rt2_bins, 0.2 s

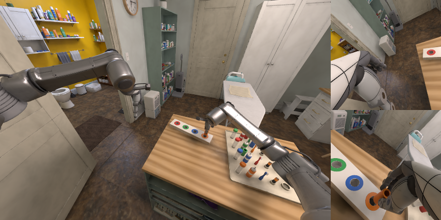R 684 -351 95, 1 -1 -100, 87 -49 1, 18, tips 16 32 134, 26 66 135, 7 67 135, -11 46 60. L 639 93 337, 0 0 -100, -100 0 0, 104, tips 9 10 133, 25 -112 135, 6 -113 135, -11 -113 131. Base. Camera 145 -8 661, 82 -7 -57, -8 -100 0

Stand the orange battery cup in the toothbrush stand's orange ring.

0 128 130 121 128 128 129 247 128 128 128 128 128 128 128 128 128 128 128 128 128 128 128 128 128 128 0 128 128 128 128 128 128 128 128 128 128 128 128 128 128 128
